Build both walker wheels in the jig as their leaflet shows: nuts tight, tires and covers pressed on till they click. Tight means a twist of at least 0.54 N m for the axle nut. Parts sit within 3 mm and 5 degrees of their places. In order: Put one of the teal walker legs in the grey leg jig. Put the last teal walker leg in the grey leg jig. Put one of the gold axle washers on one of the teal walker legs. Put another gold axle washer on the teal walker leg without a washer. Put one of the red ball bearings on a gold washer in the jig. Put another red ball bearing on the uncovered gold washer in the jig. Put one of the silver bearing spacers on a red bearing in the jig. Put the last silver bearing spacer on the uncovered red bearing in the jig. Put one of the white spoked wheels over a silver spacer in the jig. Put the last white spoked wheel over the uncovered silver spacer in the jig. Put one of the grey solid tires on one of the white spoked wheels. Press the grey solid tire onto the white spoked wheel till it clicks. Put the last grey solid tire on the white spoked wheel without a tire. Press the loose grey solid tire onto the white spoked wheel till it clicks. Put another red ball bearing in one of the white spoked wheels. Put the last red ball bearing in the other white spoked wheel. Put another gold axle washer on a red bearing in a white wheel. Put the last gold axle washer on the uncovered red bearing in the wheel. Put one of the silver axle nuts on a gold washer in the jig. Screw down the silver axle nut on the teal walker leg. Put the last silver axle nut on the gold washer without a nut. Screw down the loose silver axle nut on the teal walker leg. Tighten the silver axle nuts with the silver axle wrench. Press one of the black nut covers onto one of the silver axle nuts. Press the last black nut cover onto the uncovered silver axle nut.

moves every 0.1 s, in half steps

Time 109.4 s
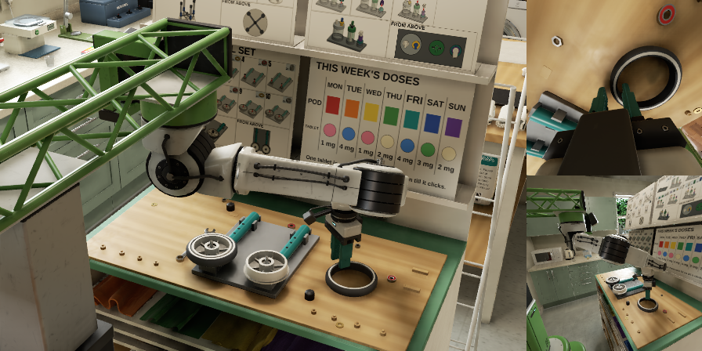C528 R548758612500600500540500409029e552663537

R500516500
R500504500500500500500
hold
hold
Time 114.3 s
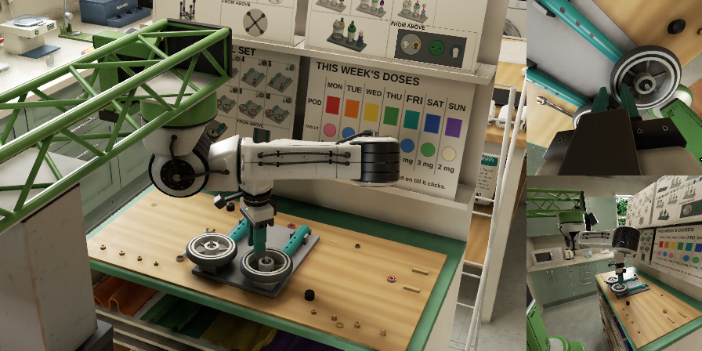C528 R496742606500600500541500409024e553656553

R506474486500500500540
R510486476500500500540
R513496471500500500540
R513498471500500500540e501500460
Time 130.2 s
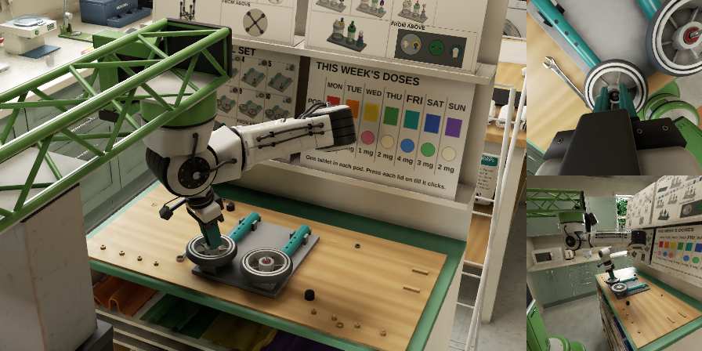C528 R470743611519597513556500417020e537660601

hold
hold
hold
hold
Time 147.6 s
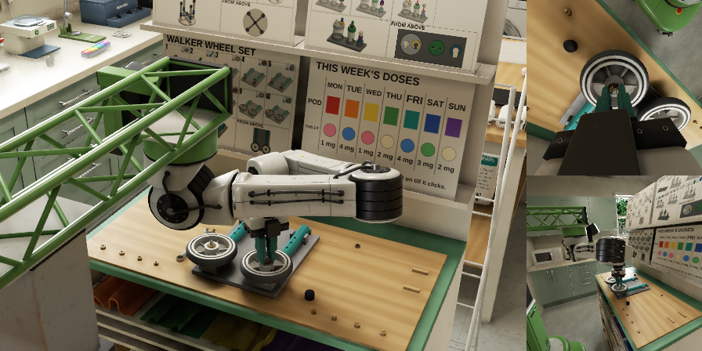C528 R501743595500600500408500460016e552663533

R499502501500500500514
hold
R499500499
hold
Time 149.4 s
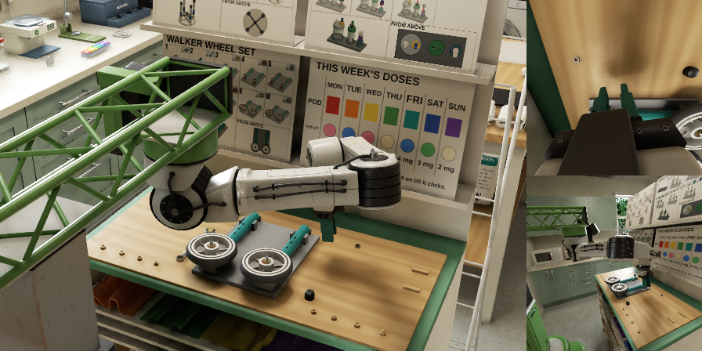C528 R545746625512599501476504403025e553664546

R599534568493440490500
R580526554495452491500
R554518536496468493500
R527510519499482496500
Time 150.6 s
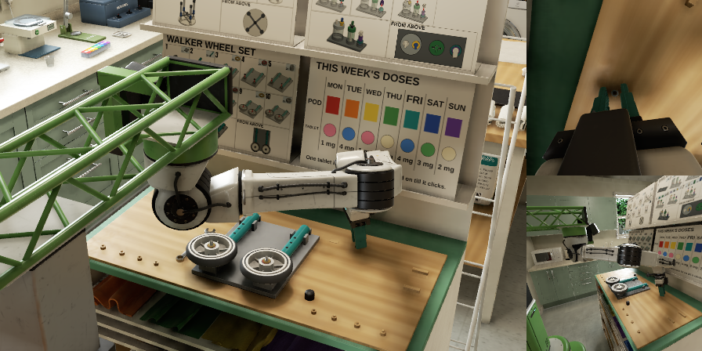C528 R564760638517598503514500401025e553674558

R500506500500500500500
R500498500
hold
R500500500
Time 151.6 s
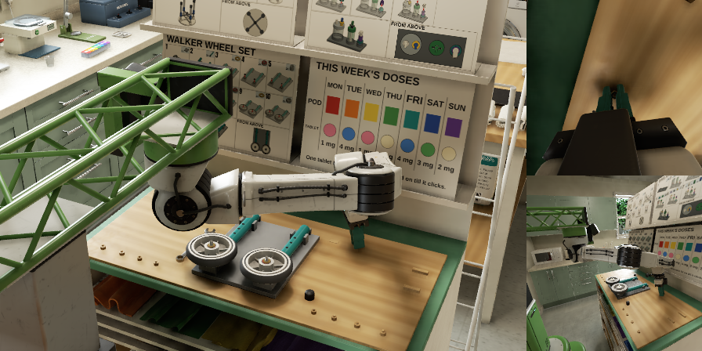C528 R562760636517598503514500401012e553675558

R439454456500516500500
R415458438499522501500
R401458429499524501500
R397458425499524501500
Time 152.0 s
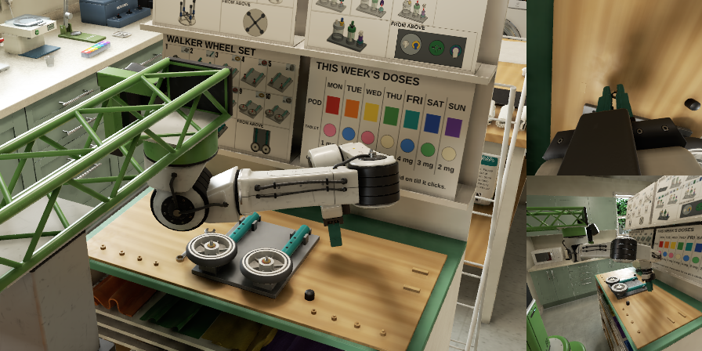C528 R547752625518598500500500400012e553665549

R397460425500526500500e496468462
R398460423500526500500
R398458423499526501500
R397458425499526501500
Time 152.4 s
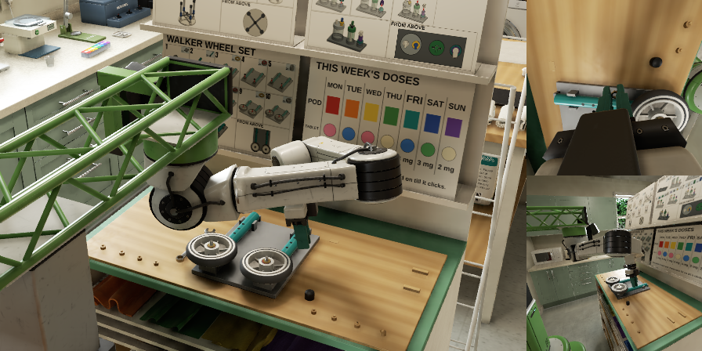C528 R523742607518598497480501402012e552658542

R400460427499526501500
R407464432499524501500
R426470446499518501500
R450480462500512500500
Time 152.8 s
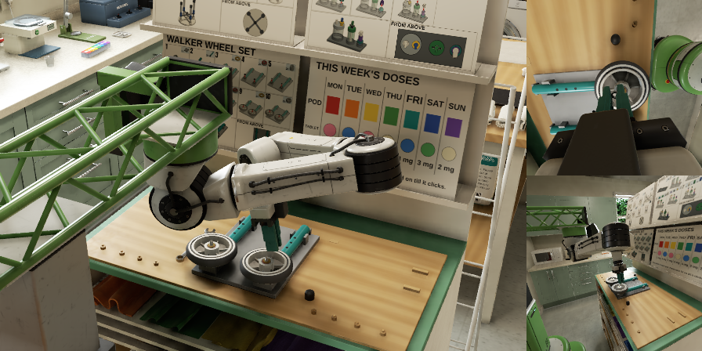C528 R505735594517598494465501406012e551653542

R473490481500508500500
hold
hold
hold
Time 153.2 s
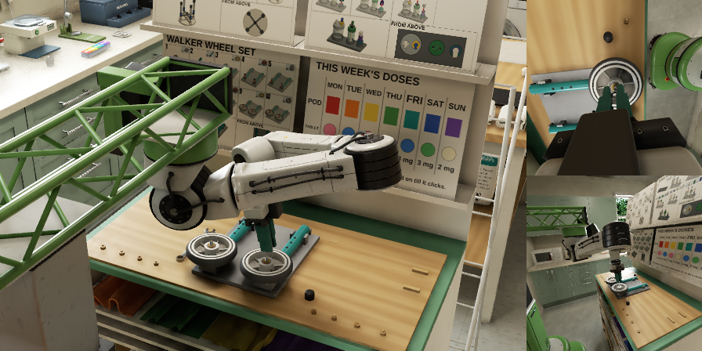C528 R503734593517598494463501407012e551652543

R500506500
R500510500
R500512500
R500512500
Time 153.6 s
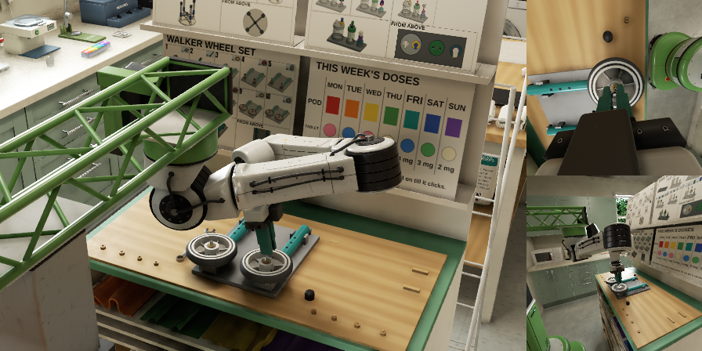C528 R503736593517598494463500407012e551653543

R500514500
R500514500
R500510500
R500508500
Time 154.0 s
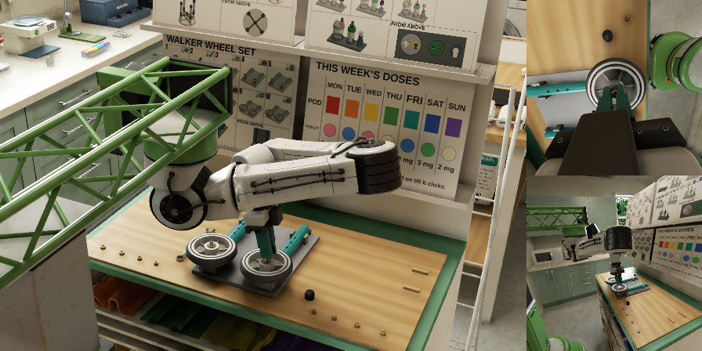C528 R503739593517598494463501407012e552655544

R499506499
R499506499
hold
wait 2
R500502500
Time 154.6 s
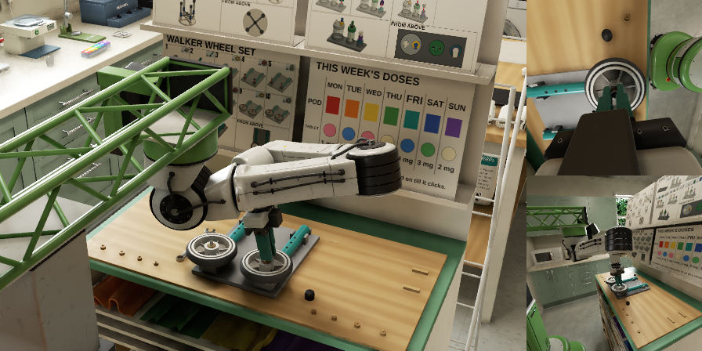C528 R503740593517598494463501407012e552656544

R500506500500500500515
R499504501500500500508
R499500501
hold
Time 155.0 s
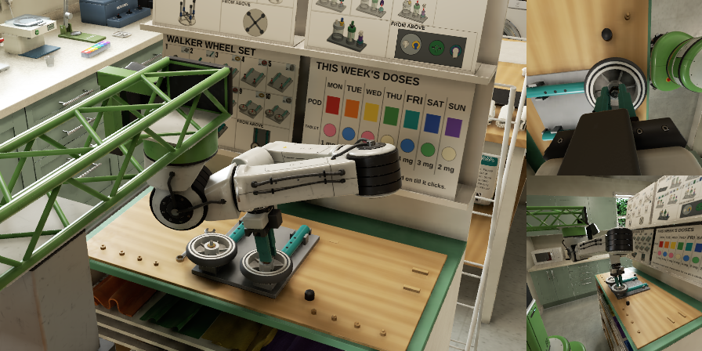C528 R503741593517598494463500407023e552657545

hold
hold
hold
hold
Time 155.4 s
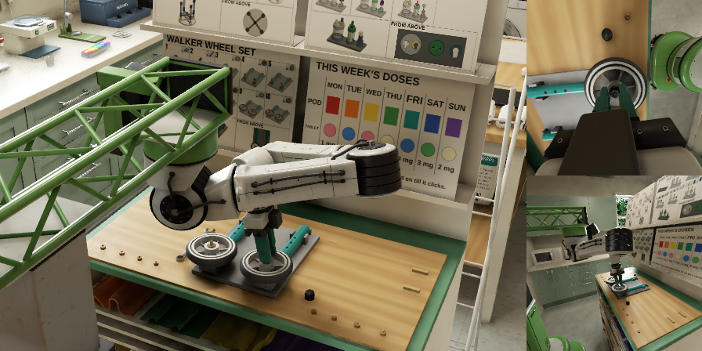C528 R503741593517598494463500407020e552657545

R496502501505480520500
R491504503509458536500
R496502501505428528500
R497502503501402510500e496504476
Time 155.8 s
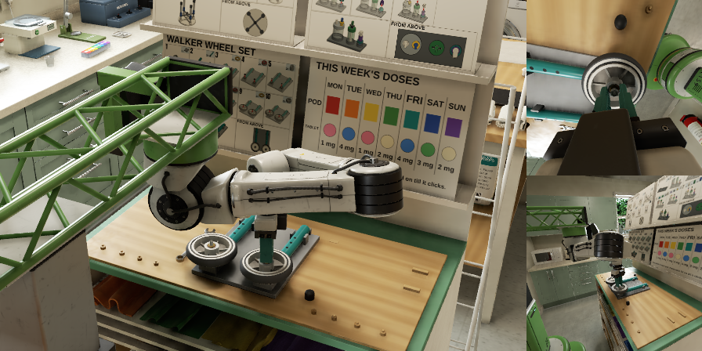C528 R502742594500600500501500400020e551659532

R499500501500388503500
R500500500500386500500
R501500499500386500500
R499500499500386500500
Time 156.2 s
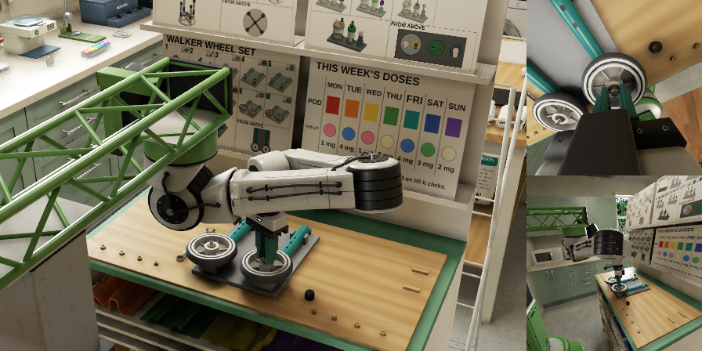C528 R502742594500600500575500433020e551657532

R500498500500386500500
R500500500500390500500
R500500500500404500500
R500500500500424500480
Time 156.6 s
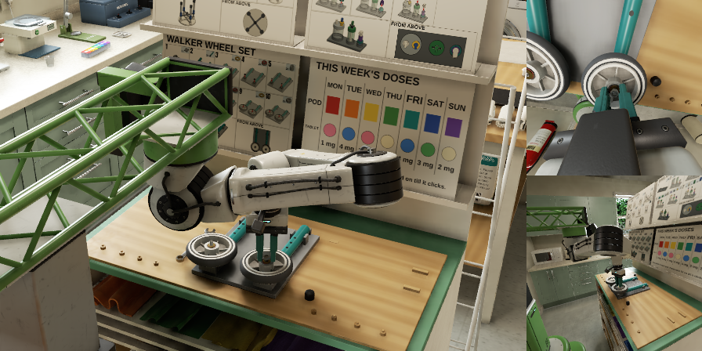C528 R502742594500600500600500502020e550655532

R500498500499456499500
hold
R500500500500498500500
hold
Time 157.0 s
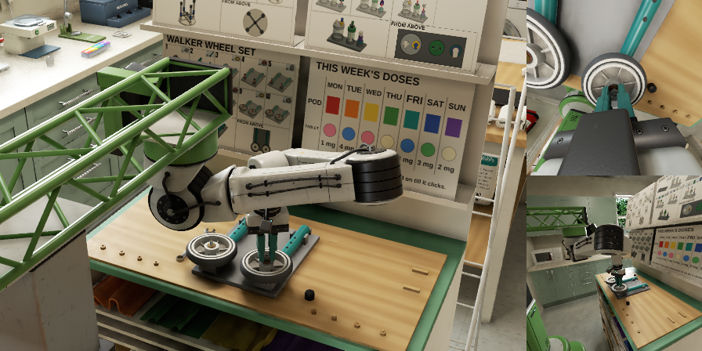C528 R502742594500600500599500515013e550654533

hold
hold
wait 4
R500500500500504500500
R500500500500526500500
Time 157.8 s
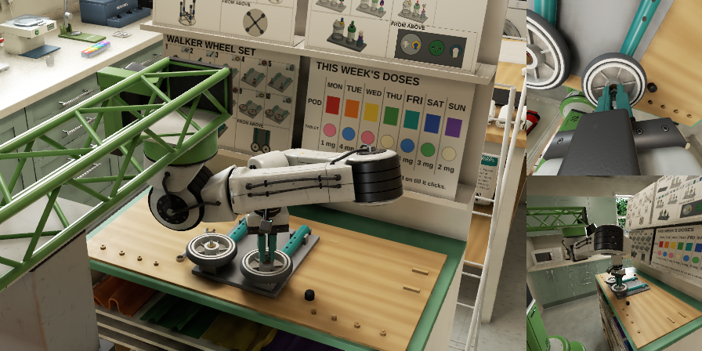C528 R502742594500600500599500511012e550654533

R500500500500552500500
R500500500500580500500e503516494
R499500499500600500500
R499500499500610500500
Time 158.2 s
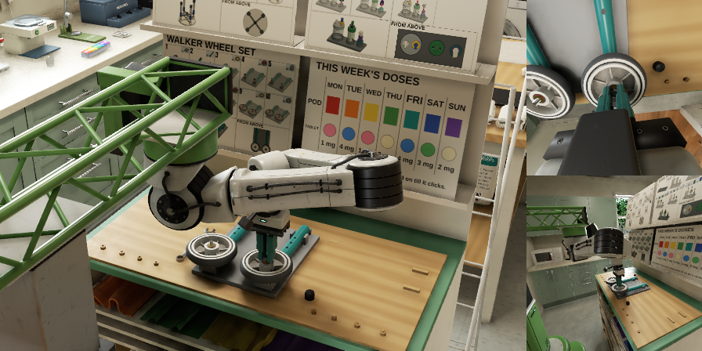C528 R502742594500600500592500461012e551657532

R499500499500614500500
R499500499500614500500
R499500499500614500500
R500502500500614500500
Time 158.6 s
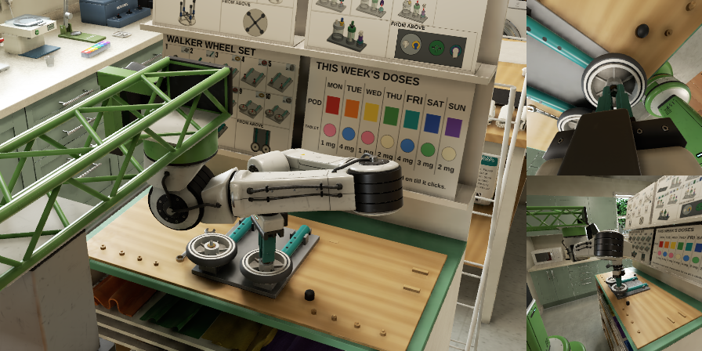C528 R502742593500600500523500403012e551659532

R500502500501612501500
R499500501503612500500
R499500501501614499500e503520494
R499500501500614500500
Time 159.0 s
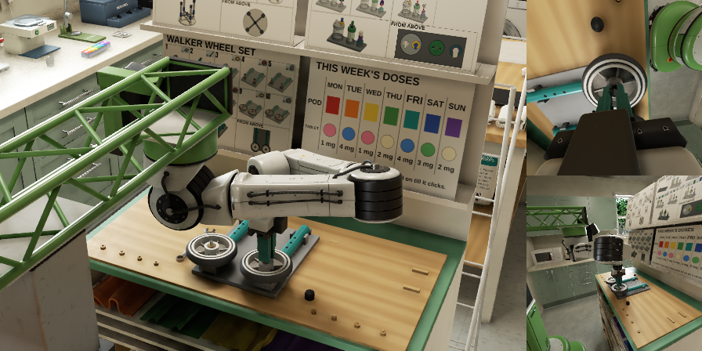C528 R502742593500600500444500417012e551662531

R499502501501614501500
R499502501503612500500
R499502501500612500500
R500502503500614500500
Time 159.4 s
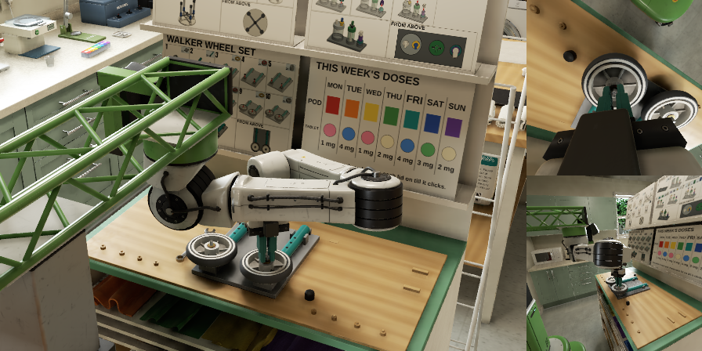C528 R502742593500600499401500485012e551665530

R500502503500614500500
R500502503503614500500
R501502501501614499500
R501502501501614499500
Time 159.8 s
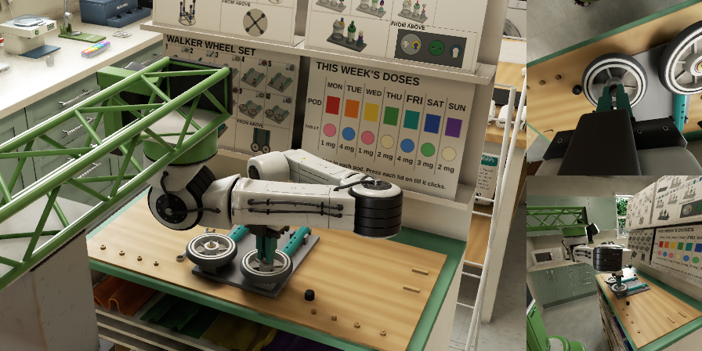C528 R502742593500600500423500563012e551669529

R500500503500612500500
R501500501500612500500e500528494
R501502501500614500500
R500500500501614499500
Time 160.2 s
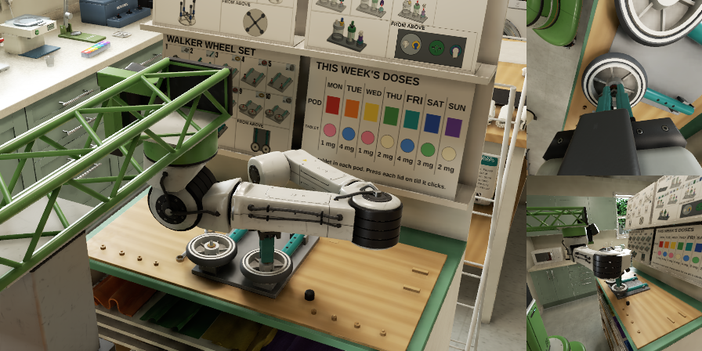C528 R502742593500600500484500599012e551674528

R500500500501610499500
R500500500500590500500
R500500500500566500514
R500500500500536500508
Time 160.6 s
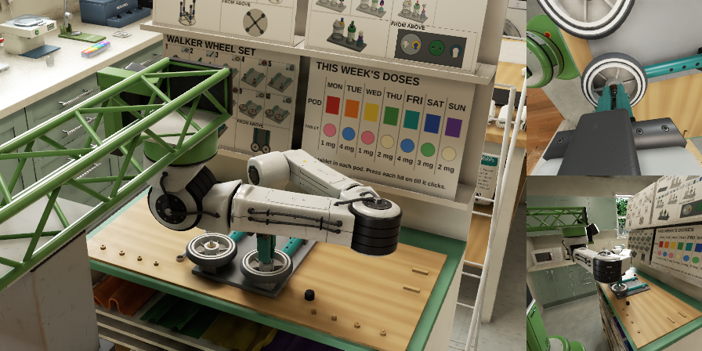C528 R502742594500600500551500586012e551677527

hold
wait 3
R500500500
hold
hold
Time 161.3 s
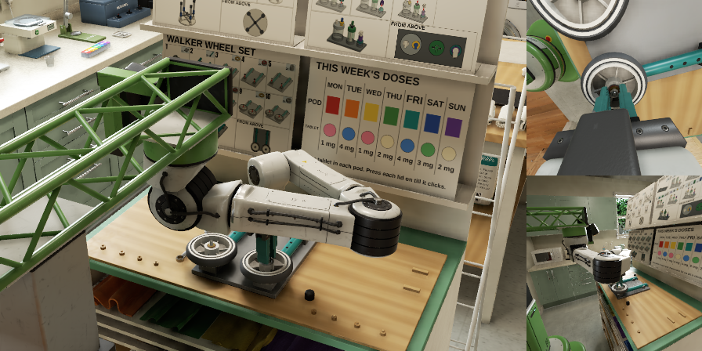C528 R502742594500600500553500585020e551677527

R500500500500464500500
R500500500500428500500
R500498500500402500500
R500498500500392500500
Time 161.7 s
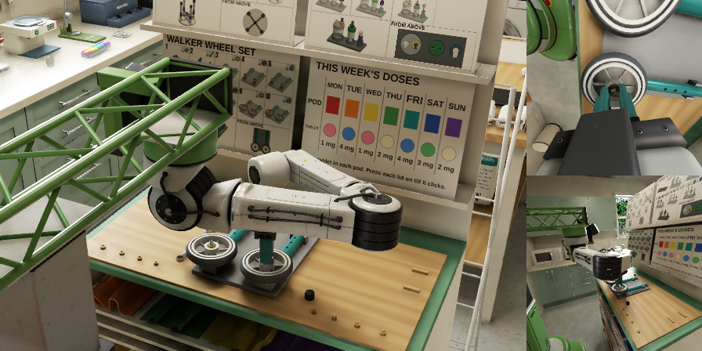C528 R502742594500600500501500600020e551675527

R500500500500386500500
R500500500500384500500
R500498500500384500500
R500498500500384500500
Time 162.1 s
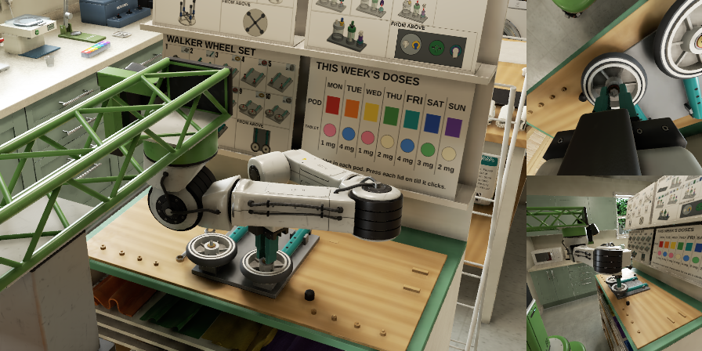C528 R502742594500600500426500567020e551670528

R500500500500384500500
R499500499500386500500e500488503
R499500499500386500500
R500498500500384500500
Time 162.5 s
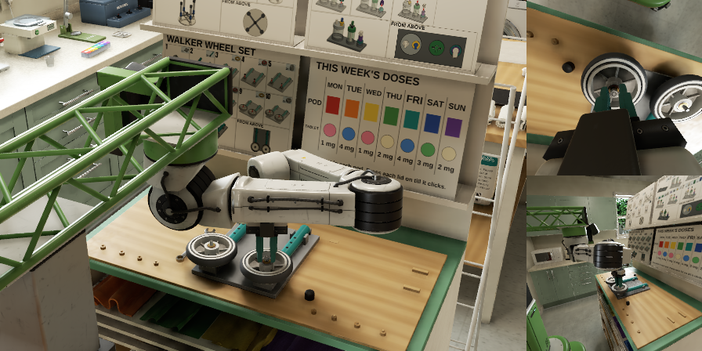C528 R502742593500600500401500489020e551667529

R500498500500384500500
R500500500500384500500
R500500500500384500500
R500498500500384500500
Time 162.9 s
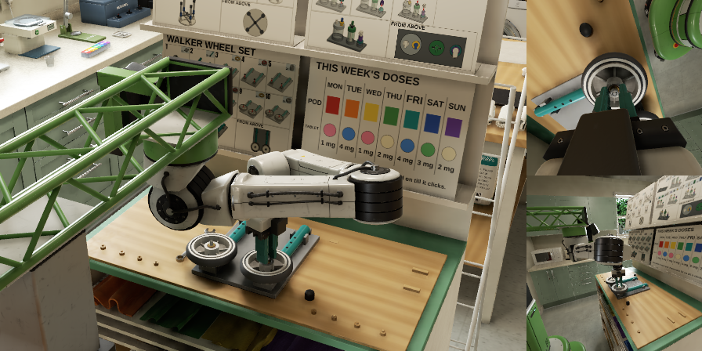C528 R502742594500600500442500418020e551662531

R500498500500384500500e499490501
R501500499500386500500
R500500500500386500500
R499500499500384500500
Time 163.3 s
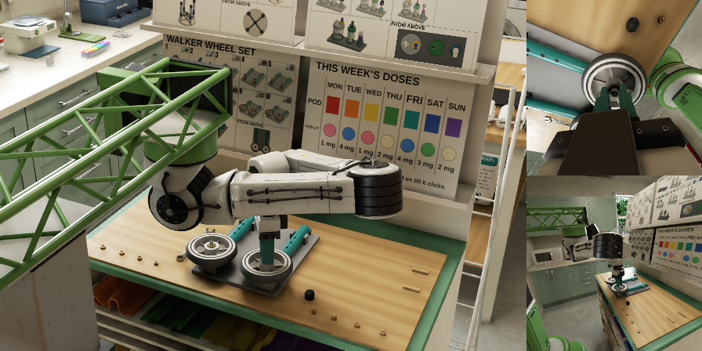C528 R502742594500600500523500403020e551660531

R500500500500384500500
R500498500499384499500
R500498500499384499500
R500500500499388501500
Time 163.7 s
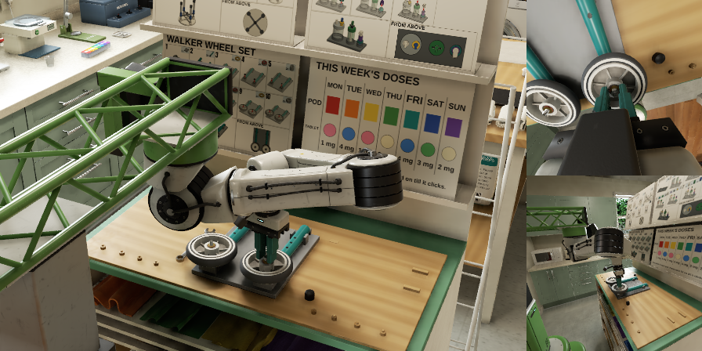C528 R502742593500600500588500453020e550656533

R500500500499402501500
R500500500500422500480e500498500
R499498499500456500500
hold
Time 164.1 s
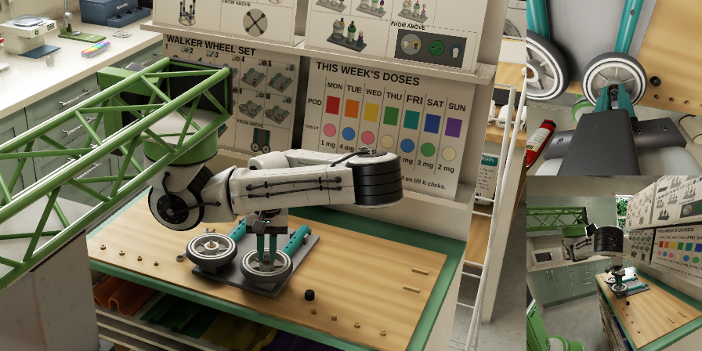C528 R502742593500600500600500496016e550655533

R500500500500498500500
R500500500
hold
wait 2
R500500500500526500500
